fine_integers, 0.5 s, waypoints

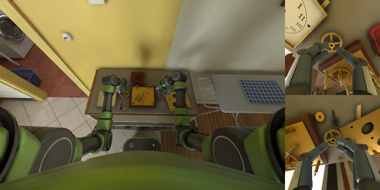R 514 -160 84, 0 0 -100, -17 -99 0, 20, tips 0 -19 145, 12 18 147, -12 18 146. L 531 154 76, 0 0 -100, 70 -71 -1, 20, tips 0 19 146, 12 -18 146, -12 -18 146. Base. Head 0 63. Camera 97 0 863, 45 0 -89, 0 -100 0
51405,-15987,8410,31281,-2694,-47,2015,0,-1919,14510,1151,1811,14658,-1151,1800,14638,53111,15411,7594,-29002,-11917,30,2019,0,1916,14552,1152,-1797,14622,-1152,-1830,14638,0,0,0,8,10988

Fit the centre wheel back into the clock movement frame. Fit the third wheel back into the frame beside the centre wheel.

51554,-15994,5679,31285,-2690,35,1094,0,-1519,14510,1152,1311,14658,-1151,1400,14638,53076,15481,4793,-29073,-11946,96,1017,0,1416,14552,1152,-1397,14622,-1151,-1270,14639,13,13,2,16,10986
